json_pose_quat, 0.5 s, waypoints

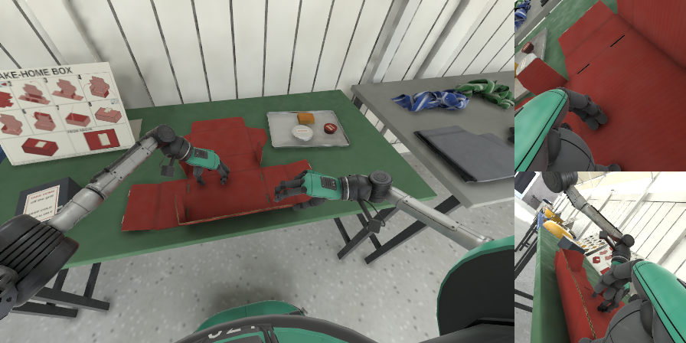R 373 -163 86, 19 62 -76, 23 73 65, 58, tips 15 10 125, 24 83 126, 6 83 125, -10 41 66, -21 39 60. L 538 43 18, 0 0 -100, -1 100 0, 52, tips 14 -13 125, 23 -80 126, 7 -80 126, -10 -40 66, -22 -39 60. Base. Head -11 46. Camera 108 -16 559, 63 -14 -77, -20 -98 1
{"right": {"position": [0.373, -0.163, 0.086], "rotation": [0.052, 0.142, 0.928, 0.341], "gripper": 0.058, "thumb": [0.015, 0.010, 0.125], "index": [0.024, 0.083, 0.126], "middle": [0.006, 0.083, 0.125], "ring": [-0.010, 0.041, 0.066], "little": [-0.021, 0.039, 0.060]}, "left": {"position": [0.538, 0.043, 0.018], "rotation": [0.001, 0.003, -1.000, 0.001], "gripper": 0.052, "thumb": [0.014, -0.013, 0.125], "index": [0.023, -0.080, 0.126], "middle": [0.007, -0.080, 0.126], "ring": [-0.010, -0.040, 0.066], "little": [-0.022, -0.039, 0.060]}, "base": [0.000, 0.000, 0.000], "head": [-0.199, 0.800]}

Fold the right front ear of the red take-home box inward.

{"right": {"position": [0.417, -0.168, 0.085], "rotation": [0.050, 0.142, 0.928, 0.341], "thumb": [0.015, 0.011, 0.124], "index": [0.024, 0.084, 0.126]}, "left": {"position": [0.539, 0.046, 0.003], "rotation": [0.002, 0.001, -1.000, 0.001], "gripper": 0.048, "thumb": [0.006, -0.017, 0.123], "index": [0.023, -0.081, 0.125], "middle": [0.006, -0.080, 0.126], "little": [-0.021, -0.039, 0.060]}}
